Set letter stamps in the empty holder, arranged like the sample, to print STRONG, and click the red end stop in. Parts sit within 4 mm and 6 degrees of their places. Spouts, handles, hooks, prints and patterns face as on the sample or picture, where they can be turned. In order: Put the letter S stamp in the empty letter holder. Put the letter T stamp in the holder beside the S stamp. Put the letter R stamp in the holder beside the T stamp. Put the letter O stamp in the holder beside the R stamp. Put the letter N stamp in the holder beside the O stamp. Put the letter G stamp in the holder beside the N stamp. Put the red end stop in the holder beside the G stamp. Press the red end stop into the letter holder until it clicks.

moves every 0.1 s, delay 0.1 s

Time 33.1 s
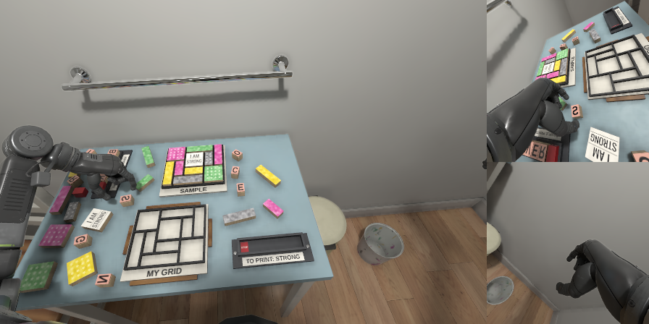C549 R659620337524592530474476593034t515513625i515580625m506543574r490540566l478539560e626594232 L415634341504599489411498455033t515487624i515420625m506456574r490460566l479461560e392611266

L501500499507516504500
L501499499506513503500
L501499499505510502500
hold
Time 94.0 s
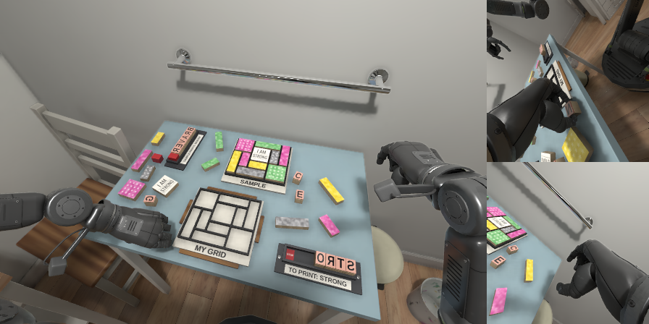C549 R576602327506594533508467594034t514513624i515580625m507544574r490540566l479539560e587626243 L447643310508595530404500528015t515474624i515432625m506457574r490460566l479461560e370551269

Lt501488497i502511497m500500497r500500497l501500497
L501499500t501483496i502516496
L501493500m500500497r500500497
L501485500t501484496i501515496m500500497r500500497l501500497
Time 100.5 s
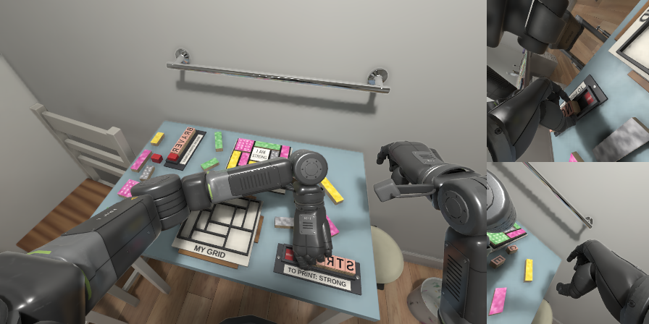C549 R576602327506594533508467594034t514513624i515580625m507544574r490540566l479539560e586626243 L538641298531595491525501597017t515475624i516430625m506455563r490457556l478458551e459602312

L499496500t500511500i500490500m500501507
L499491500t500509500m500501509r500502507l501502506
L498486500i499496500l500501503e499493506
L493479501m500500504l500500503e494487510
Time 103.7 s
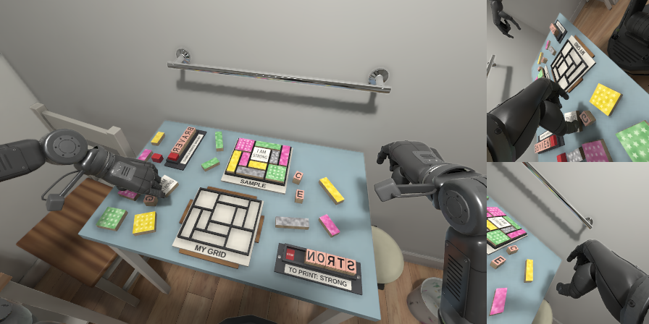C549 R576602327506594533508467594034t514513624i515580625m507544574r490540566l479539560e587626243 L437631337499595531402493518033t515487624i515420625m506457574r490459566l479461559e371556272

L491510504500488500500
L497506501
hold
hold
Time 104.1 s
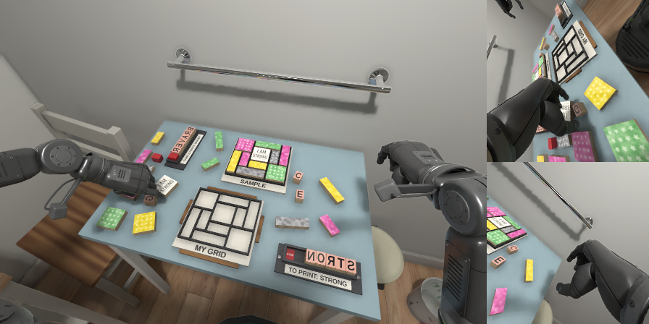C549 R576602327506594533508467594034t514513624i515580625m507544574r490540566l479539560e587626243 L433635338495595531400494504033t515487624i515420625m506457574r490459566l479461559e371553271

L501499500500500501500
hold
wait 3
L502499500
L503499500
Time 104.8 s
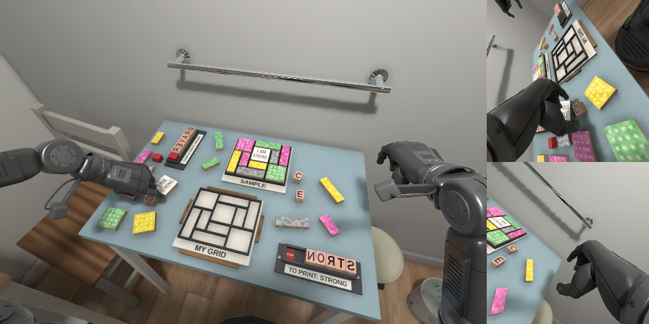C549 R576602327506594533508467594034t514513624i515580625m507544574r490540566l479539560e587626243 L432635338494595531400493504033t515487624i515420625m506457574r490459566l479461559e371553271

hold
hold
hold
L501506501500500498500i500501500
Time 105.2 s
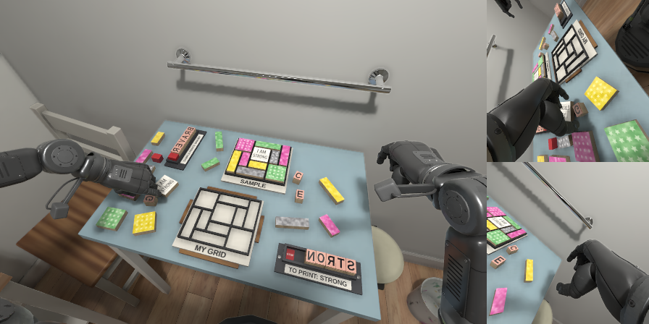C549 R576602327506594533508467594034t514513624i515580625m507544574r490540566l479539560e587626243 L433635338494595531400493504033t515487624i515420625m506457574r490459566l479461559e371554271

L500513502500501497500t500495500i500505500r500500499
L500516503500501496500t500498500i500502500r500501500
L500515503500501496500t500497500i500503500
L500512501500501497500t500490499i501509499m500500498r500500498l500500499
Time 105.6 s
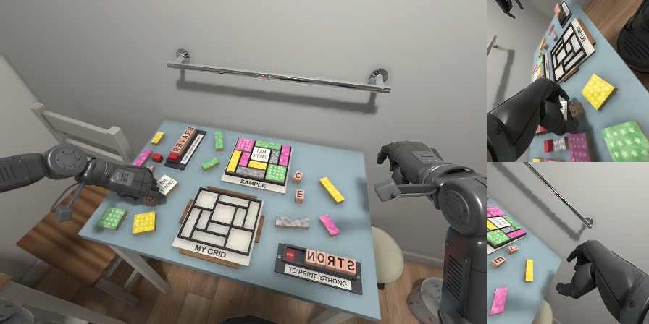C549 R576602327506594533508467594034t514513624i515580625m507544574r490540566l479539560e587626243 L433640340499595531400497505029t515484624i515423625m506457574r490460566l479461559e371557272

L501508500500501498500t500499500i500502500m500499500r499500500l500500501
Lt500493499i501508499m500500499r500499499l500500499
L501500500t500503501i500496501m500500502r500500501l500500501
Lm500500501
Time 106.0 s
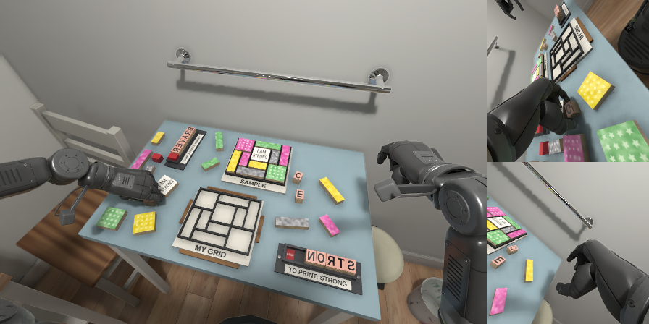C549 R576602327506594533508467594034t514513624i515580625m507544574r490540566l479539560e587626243 L433643340502595531400500506021t515479624i516429625m506457573r490460565l479461559e372559273

hold
Lt500497500i500503500
Lt500493500i500510500
Li500509500
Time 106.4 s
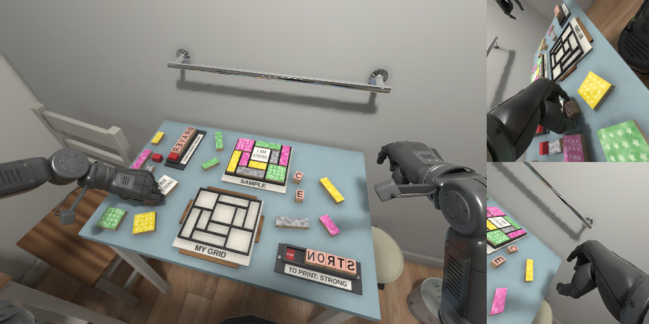C549 R576602327506594533508467594034t514513624i515580625m507544574r490540566l479539560e587626243 L433643340502595531400500506023t515480625i515426626m506457574r490460566l479461560e372559273

Lt500494500
Lt500495500i500504500
Lt500494498i500508498l500500499
Lt501488497i502514496m500500497r500500497l501500497
Lt501484495i502518494
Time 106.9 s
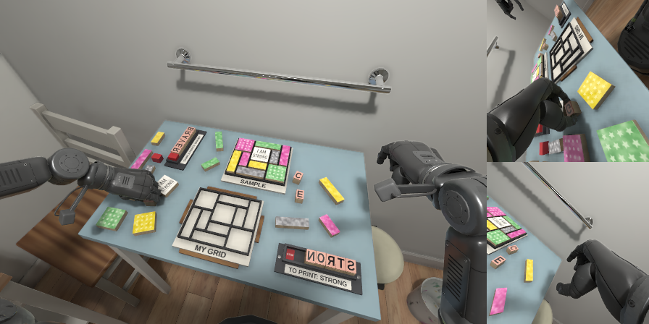C549 R576602327506594533508467594034t514513624i515580625m507544574r490540566l479539560e587626243 L433643340502595531400500506015t515474625i515433626m506457574r490460566l479461560e372559273

L501498499m500500497r500500497
L501492499t501483495m500500497r500500497l501500497
L501485499m500500497r500500497
L503475499m500500497r500500497
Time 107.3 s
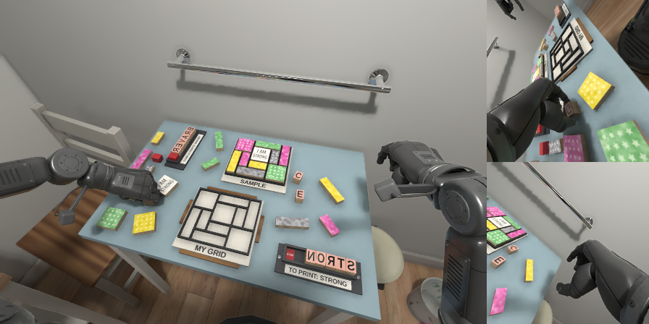C549 R576602327506594533508467594034t514513624i515580625m507544574r490540566l479539560e587626243 L433642340502595531400500506013t515474624i515435625m506456571r490460562l479461556e372558273

L507470498500501500500i503517495m500500497r500500497l500500498
L519472493500504500500
L530480488500509501500m500500497r500499497l500499498
L537488485500514502500
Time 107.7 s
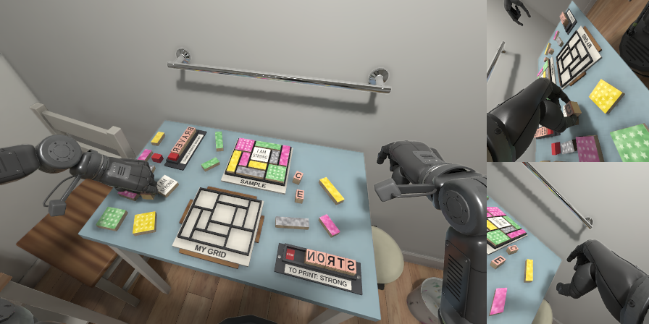C549 R576602327506594533508467594034t514513624i515580625m507544574r490540566l479539560e587626243 L436631338502595531400500508013t515474624i515435625m506456567r491460559l479461553e371554271

L540492485500518503500m500500497l500499499
L541496484500520503500
L541498484500520503500m500499498r499499499l500499499e513532522
L541499484501520503500e517530525
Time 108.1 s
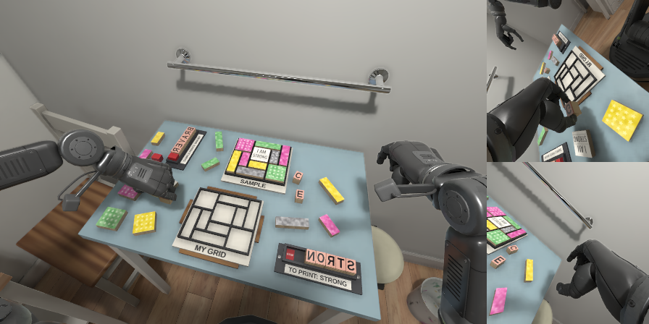C549 R576602327506594533508467594034t514513624i515580625m507544574r490540566l479539560e587626243 L452628332506595530405496532013t515474624i515435625m507456564r491459557l479460552e373564277

L541499484501520503500
R501500500 L541500483500521502500t502483496r500498499l500499499
L541499483500520502500
L540499484501520502500
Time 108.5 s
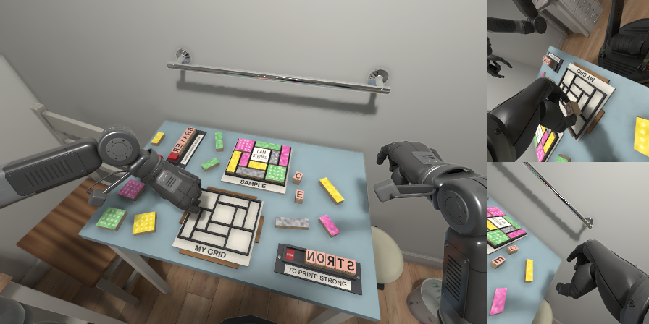C549 R576602327506594533508467594034t514513624i515580625m507544574r490540566l479539560e587626243 L469628325511595528419492558014t515474624i515435625m507455563r490458556l478459551e382577287

L541499484501520502500
L541499484501520502500
L541499484501521501500
L539499484501520501500
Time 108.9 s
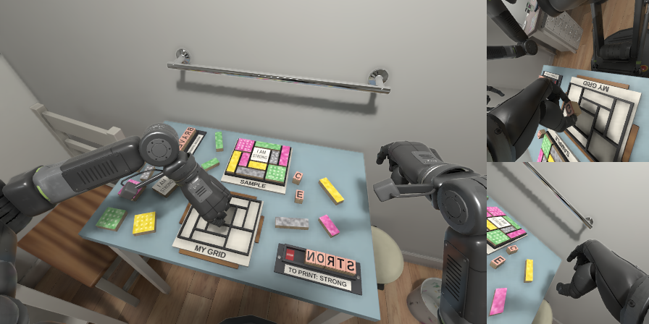C549 R576602327506594533508467594034t514513624i515580625m507544574r490540566l479539560e587626243 L486628319516595526439489578014t515474624i515435625m507455563r490457556l478458551e396588299

L540499483501520501500
L540499483502520500500
L540499483502521500500
L539499484502520500500
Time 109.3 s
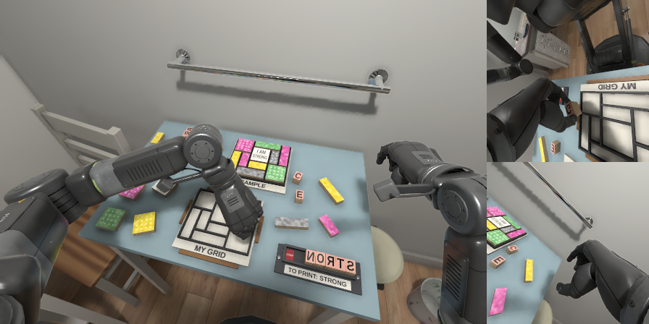C549 R576602327506594533508467594034t514513624i515580625m507544574r490540566l479539560e586626243 L502628312522595522464487592014t515474624i515435625m507455563r490457556l478458551e414594309

L540499484502520500500
L539501484502520499500
L539502484501521499500e548499511
L535506485501521499500
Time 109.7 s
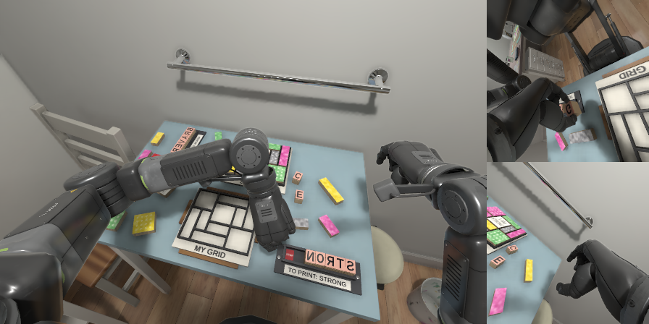C549 R576602327506594533508467594034t514513624i515580625m507544574r490540566l479539560e586626243 L519629305528594517492484598014t515474624i515435625m507455563r490457556l478458551e433596315

L530508488501520499500
L519509492501516498500
L510508495501512498500
L503505498501507499500
